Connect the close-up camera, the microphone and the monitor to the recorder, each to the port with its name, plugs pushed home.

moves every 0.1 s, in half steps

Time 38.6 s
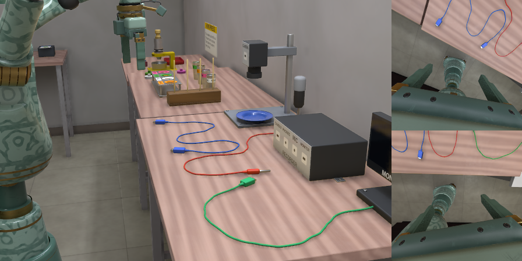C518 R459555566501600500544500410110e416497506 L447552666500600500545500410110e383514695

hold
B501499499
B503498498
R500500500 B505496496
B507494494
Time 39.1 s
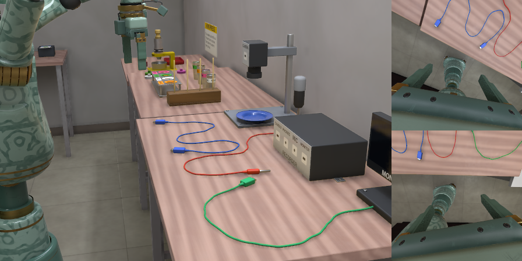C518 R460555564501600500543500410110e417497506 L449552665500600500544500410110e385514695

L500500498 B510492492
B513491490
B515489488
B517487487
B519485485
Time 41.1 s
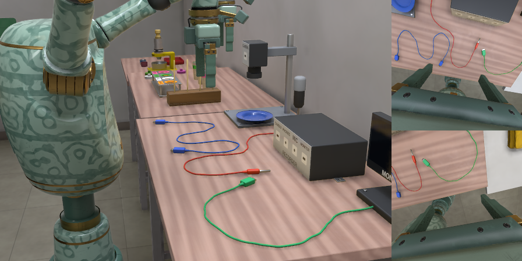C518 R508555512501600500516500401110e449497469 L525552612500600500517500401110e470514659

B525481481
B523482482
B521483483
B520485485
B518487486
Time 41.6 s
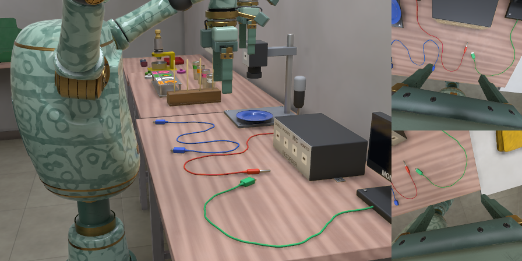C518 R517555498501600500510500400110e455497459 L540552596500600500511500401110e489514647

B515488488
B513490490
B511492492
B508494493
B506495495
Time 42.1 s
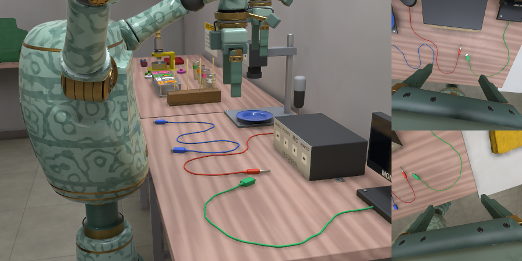C518 R521555491501600500506500400110e458497453 L547552588500600500507500400110e499514640

hold
hold
hold
E501500
E516503
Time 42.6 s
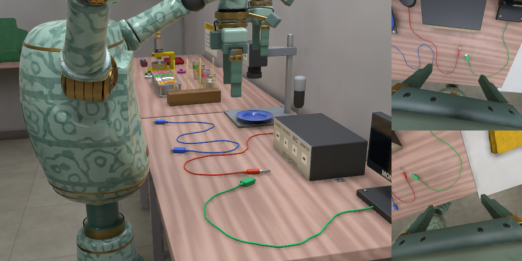C518 R521555491501600500506500400110e459497452 L548552588500600500507500400110e500514639

E545509
E579516
E603521
E609522
E596519
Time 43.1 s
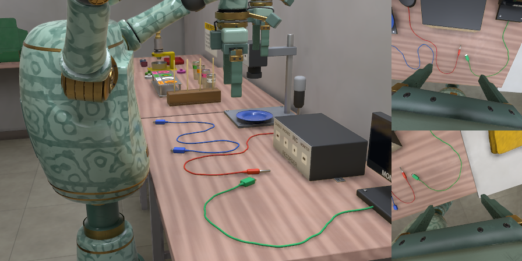C518 R521555491501600500506500400110e459497452 L548552588500600500507500400110e500514639

E564512
hold
hold
hold
hold
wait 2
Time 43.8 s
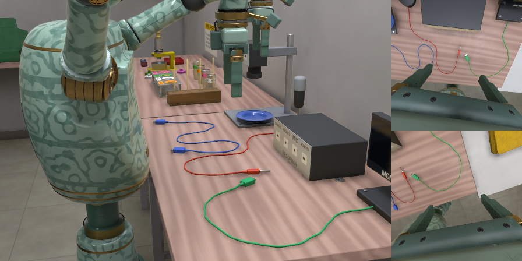C518 R521555491501600500506500400110e459497452 L548552588500600500507500400110e500514639

L496504503500506500500
L490510506501512498496
L484518510499522497500
L480526515499530497497
L476530517499536497500
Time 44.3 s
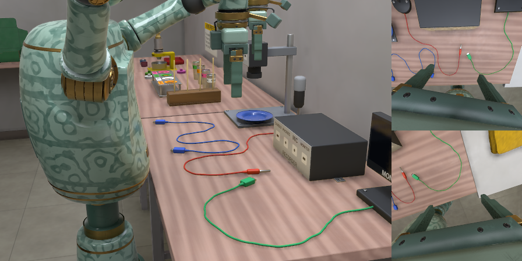C518 R521555491501600500506500400110e459497452 L545556590502600500491500400103e500517645

L476532517499538497500
L476532517500538496500
L474532516500538496495
L473532518499538497500
L473532518498538499497
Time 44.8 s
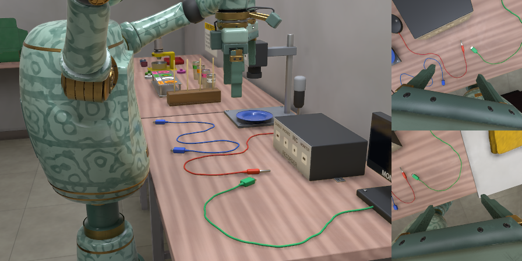C518 R521555491501600500506500400110e459497452 L538565595505600498456501410098e500526657

L474532517498538499500
L476532517499538497497
L476532517497538496500e495548533
L474532516497538496497e493548532
L473532518498538499500e492544530
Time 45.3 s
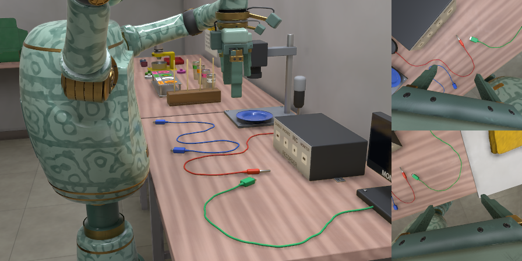C518 R521555491501600500506500400110e459497452 L532574599507600494427501432089e499537666

L474532517498538499497
L476534517496538498500
L476534517496538498497
L476532517498538499500
L474532517498538499497
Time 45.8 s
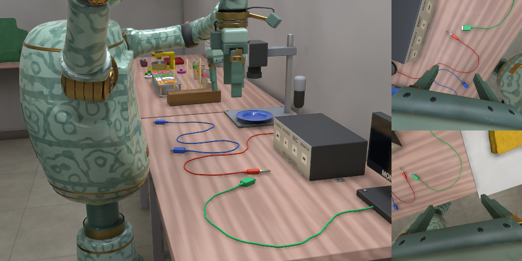C518 R521555491501600500506500400110e459497452 L525583604505599489407500462083e495549673

L474532517496538498500
L474532516496536500500
L474534516497538501500e480546519
L476534517498538499495e479548516
L476532517498538499500
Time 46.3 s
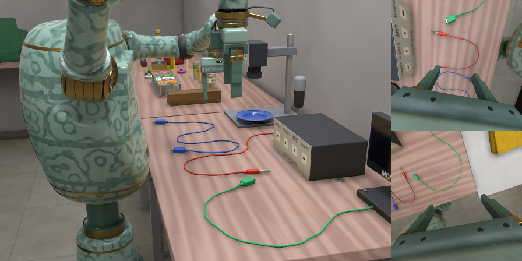C518 R521555491501600500506500400110e459497452 L518593608501599485400501498075e490561679

L474532517497538501497
L474532516496538500500
L475534519496538500497
L475534519497538501500
L474532517499538502497
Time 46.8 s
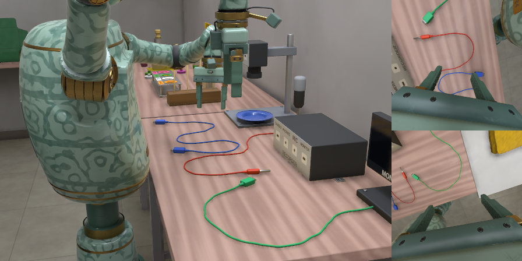C518 R521555491501600500506500400110e459497452 L511602613495598482406501534069e482570683

L475532515496538503500
L476532517496538503497
L474534516497538501500
L474532517497538501497e478530505
L474532517498538504500e479530503
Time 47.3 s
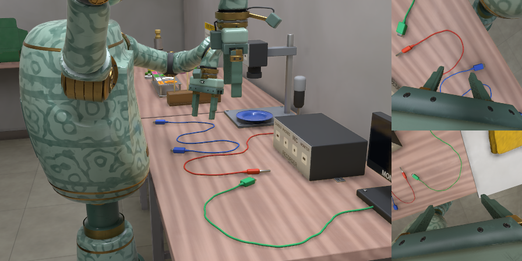C518 R521555491501600500506500400110e459497452 L505611618486598483424501565060e476578686

L476532517498538504497
L476534517499538502500
L474534517499538502500
L474532517498538504500
L476532517498538504495
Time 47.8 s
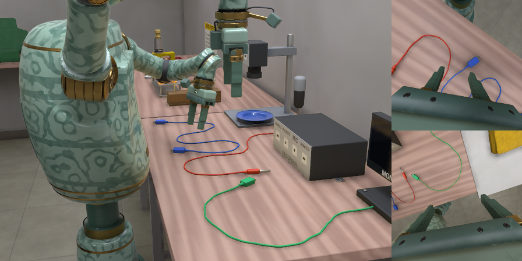C518 R521555491501600500506500400110e459497452 L498620622478597488452500588057e470584687

L476532517498536504500
L474532516499538502497
L474532517501538503500
L474532517501538503497
L474534516500538504500
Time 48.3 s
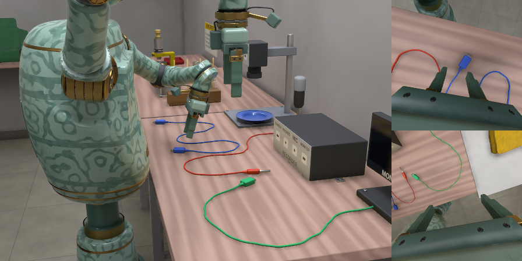C518 R521555491501600500506500400110e459497452 L491629627472596496486500599046e465588687

L476532517500538504500
L479528516501534503500
L481524513501528503497
L487518509499520502500
L491510505500512500500
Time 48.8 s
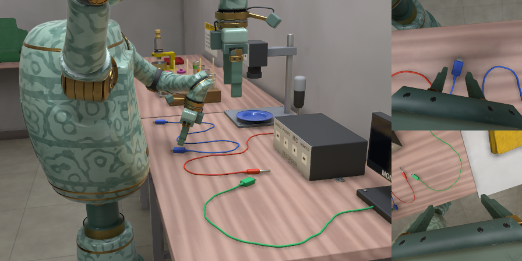C518 R521555491501600500506500400110e459497452 L486636631469595504515501599043e461592687

hold
hold
L500500500500500500500
L500500500
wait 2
L498508499500500500497
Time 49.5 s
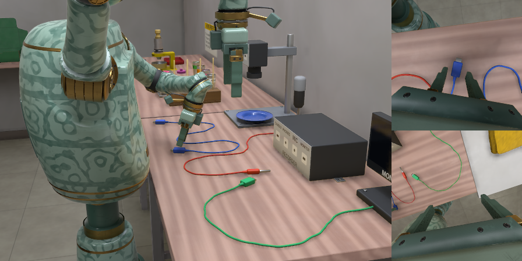C518 R521555491501600500506500400110e459497452 L486637631469595505518500598042e461592686

L497516501500500500495
L495524502
L495530502
L496526500
L497518501
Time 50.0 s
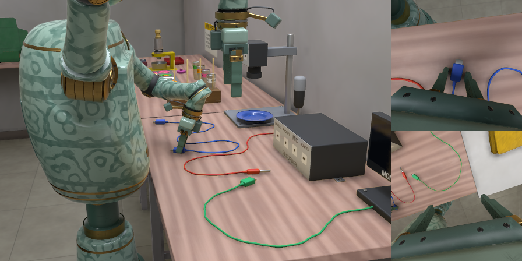C518 R521555491501600500506500400110e459497452 L485644631469595505518500598038e457597685

L498508499
hold
hold
L500500500500500500462
hold
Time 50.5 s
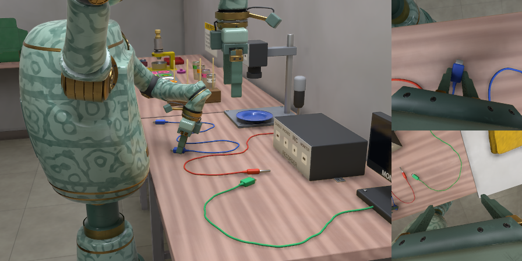C518 R521555491501600500506500400110e459497452 L484644631469595505518500598024e457597685

hold
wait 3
L502492501500496500500
L506484501500488500500
L513474500500480500500
L519468498500472500500
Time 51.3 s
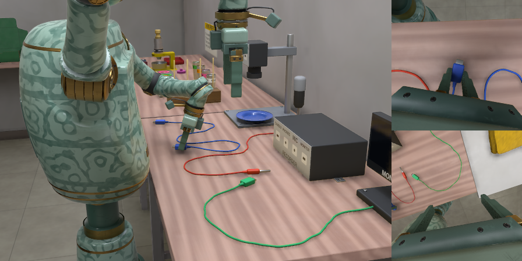C518 R521555491501600500506500400110e459497452 L487640631469595502507500600023e458595686

L523476498500466500500
L525486499500464500500
L527492500500462500500
L528496498500462500500
L528496498500462500500
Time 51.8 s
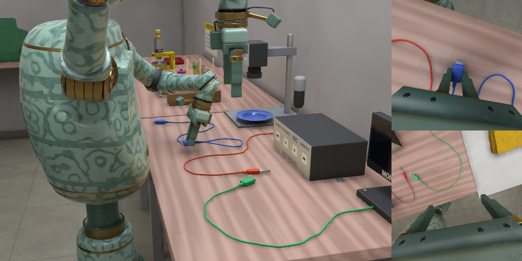C518 R521555491501600500506500400110e459497452 L494637631470595491472500596023e460592687

L528496498499460497500
L528496498499460497500
L528498498500460500500e499506497
L528498498500462500500
L528498498500462500500
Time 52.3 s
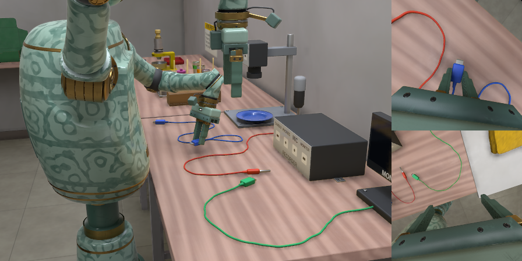C518 R521555491501600500506500400110e459497452 L502637630476595481439500579023e460592687

L528496498500460500500
L528496498500460500500
L528496498500462500500
L528496498500462500500
L528498498501460498500
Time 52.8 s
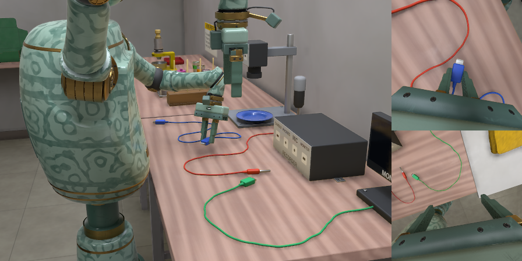C518 R521555491501600500506500400110e459497452 L509636629484595474414500551023e461591687

L528498498501460498500
L527496500500462500500e497506496
L528496498498462499500
L528498498500462500500
L529496499500460500500
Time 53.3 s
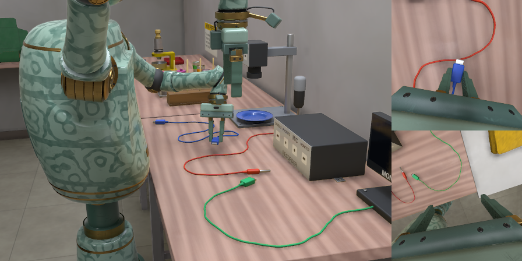C518 R521555491501600500506500400110e459497452 L517636629495595470401500517023e461592686

L528496498501460498500
L528496498501462498500
L528496498500462500500
L528496498498460499500
L528496498500460500500
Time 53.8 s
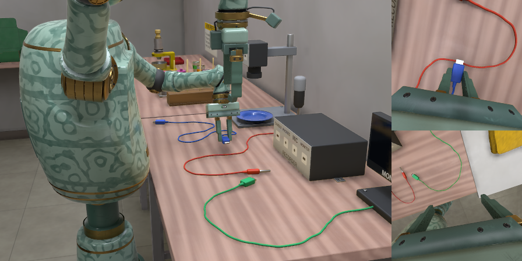C518 R521555491501600500506500400110e459497452 L525635628507595470402500479023e462593686

L528496498500462500500
L528498498500462500500e507510490
L525498499500462500500
L527496500500460500500
L528496498501460498500
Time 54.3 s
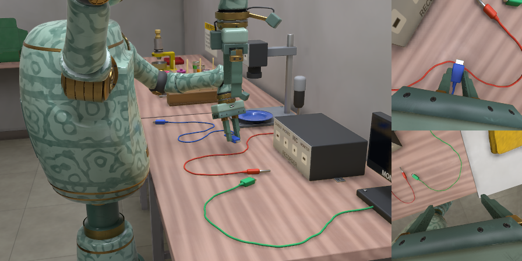C518 R521555491501600500506500400110e459497452 L533634628517595475417500445023e465594683

L528498498501462498500
L528496498500462500500
L528496498500460500500
L528496498500460500500
L528496498500462500500
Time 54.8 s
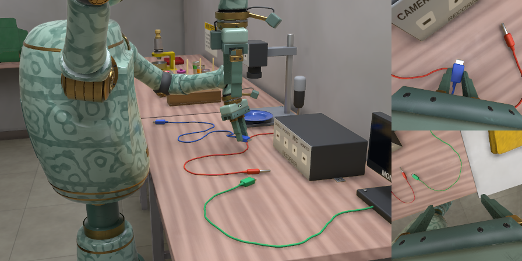C518 R521555491501600500506500400110e459497452 L541633627525595483442501418023e469595680

L526496497500462500500
L528496498500460500500e519508478
L528498498500460500500
L528498498500462500500
L528496498501462498500
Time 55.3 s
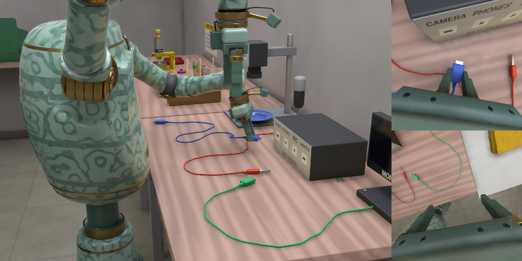C518 R521555491501600500506500400110e459497452 L548633627530595493476500403023e475596674

L526496497501462498500
L528496498500462500500
L527496500500464500500
L526498501500466500500
L525498503500472500500
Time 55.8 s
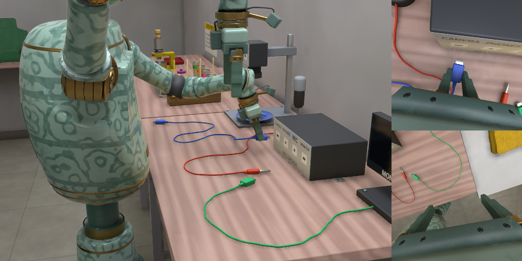C518 R521555491501600500506500400110e459497452 L556633627530595504509501400023e482595668

L523498502498478499500
L518498504500486500500
L512498503500492500500
L504498500501496498500
hold
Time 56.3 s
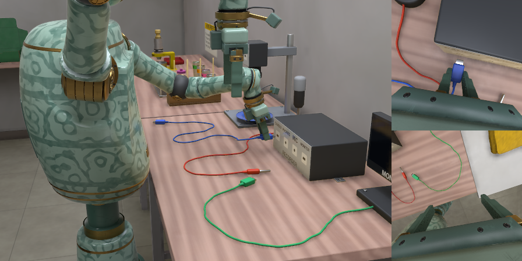C518 R521555491501600500506500400110e459497452 L560632627530595507519501402023e485594664

L498500499500500500500
hold
hold
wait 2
L505498504500498500500
L510500507
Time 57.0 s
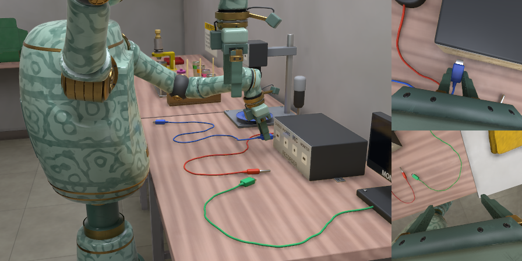C518 R521555491501600500506500400110e459497452 L560632628530595507520501402023e485594664

L513500506
L512500503501498498500
L514498502
L516498503499500497500
L518500504500500496500
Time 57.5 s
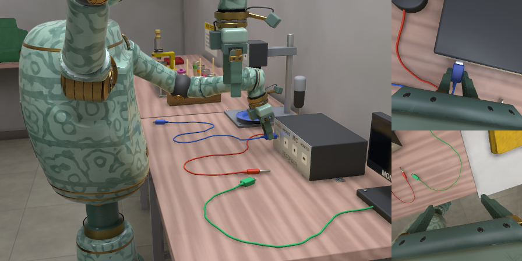C518 R520555491501600500506500400110e459497452 L563632629531595507521500402023e487594663

L522500506
L525500508503500495500
L530500508
hold
L525500508
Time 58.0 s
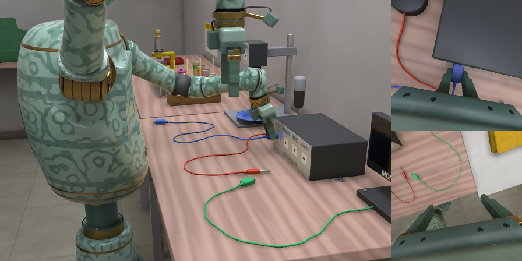C518 R520555491501600500506500400110e459497452 L565632629531595507521501402023e488593661

L522500506501500494500
hold
L520500505
L513500504500498496500
L507500503498498499500
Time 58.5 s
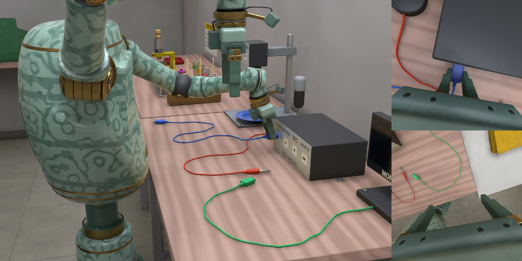C518 R520555491501600500506500400110e459497452 L565632629531595507520501402023e488593662

L502498501499498502500
L497500501499500502500
L496500500
hold
hold
L496500500499500502514
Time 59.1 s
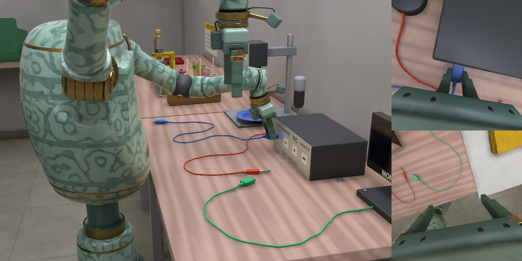C518 R521555491501600500506500400110e459497452 L565632629530595506520500402023e488593662

hold
L496500500
hold
L500498500
L498492499
